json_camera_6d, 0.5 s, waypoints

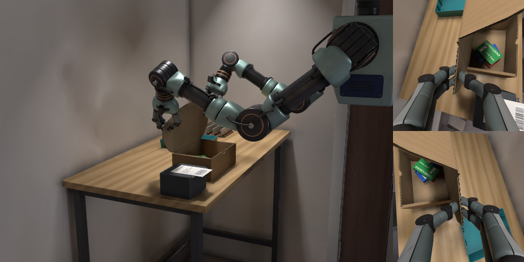R 33 -78 1789, -46 88 -13, -80 -34 50, 0, tips 0 -8 145, 12 7 146, -12 6 146. L -100 -14 1529, 0 66 75, 93 28 -24, 0, tips 0 8 145, 12 -7 147, -12 -7 146. Base. Camera 537, -1 -97 -24
{"right": {"position": [0.033, -0.078, 1.789], "rotation": [-0.397, -0.334, -0.855, -0.797, -0.337, 0.502], "gripper": 0.000, "thumb": [0.000, -0.008, 0.145], "index": [0.012, 0.007, 0.146], "middle": [-0.012, 0.006, 0.146]}, "left": {"position": [-0.100, -0.014, 1.529], "rotation": [0.370, -0.696, 0.615, 0.929, 0.280, -0.242], "gripper": 0.000, "thumb": [0.000, 0.008, 0.145], "index": [0.012, -0.007, 0.147], "middle": [-0.012, -0.007, 0.146]}, "base": [0.000, 0.000, 0.000]}

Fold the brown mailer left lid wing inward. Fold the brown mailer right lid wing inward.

{"right": {"position": [0.046, -0.075, 1.780], "rotation": [-0.615, -0.425, -0.664, -0.637, -0.229, 0.736], "gripper": 0.001, "thumb": [0.000, 0.011, 0.134], "index": [0.012, -0.008, 0.138], "middle": [-0.012, -0.012, 0.138]}, "left": {"position": [-0.084, -0.011, 1.525], "rotation": [0.064, -0.755, 0.653, 0.998, 0.055, -0.034], "gripper": 0.000, "thumb": [0.000, -0.011, 0.134], "index": [0.012, 0.009, 0.139], "middle": [-0.012, 0.009, 0.139]}, "base": [0.000, 0.000, 0.000]}
